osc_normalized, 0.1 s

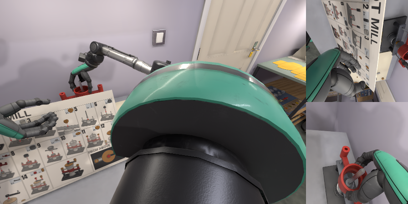R 526 -530 178, -3 23 -97, 99 11 -1, 64, tips 15 6 124, 23 85 125, 6 85 125, -10 43 56, -22 42 51. L 420 -287 283, -27 -95 -17, 1 -18 98, 30, tips 15 -24 124, 21 -69 126, 4 -69 125, -12 -70 122, -28 -72 109. Base. Head -73 38. Camera 45 -84 565, 20 -76 -62, -96 -29 4

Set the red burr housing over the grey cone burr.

[0.000, 0.000, 0.000, 0.000, 0.000, 0.000, -0.02, 0.000, 0.000, 0.000, 0.000, 0.000, 0.000, 0.000, 0.000, 0.000, 0.000, 0.000, 0.000, 0.000, 0.000, 0.000, 0.000, 0.000, 0.000, 0.000, 0.000, 0.000, 0.38, 0.000, 0.000, 0.000, 0.000, 0.000, 0.000, 0.000, 0.000, 0.000, 0.000, 0.000, 0.000, 0.000, 0.000, 0.000, 0.000, 0.000, 0.000, 0.000, 0.000]
